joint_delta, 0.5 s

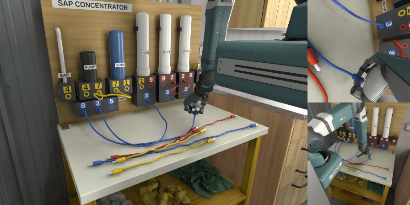R joints 17 67 108 -34 -50, 549 -164 42, 6 -50 -86, 92 36 -15, 1, tips 18 35 106, 19 58 108, 7 45 62. Torso joints 877. Camera -136 478 404, 82 -48 -32, -51 -86 1

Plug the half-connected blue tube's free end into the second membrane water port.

R520550472446645499t502508496i501492495m500500500
